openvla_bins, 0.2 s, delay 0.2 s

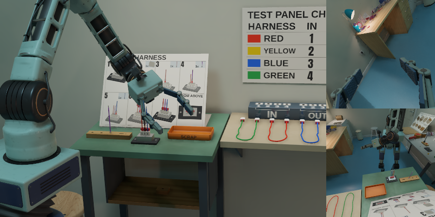R 33 32 1618, 58 64 -50, -81 48 -33, 102. Base. Camera 699, -5 -95 -30

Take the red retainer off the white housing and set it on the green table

110 116 161 182 124 132 166 128 128 128
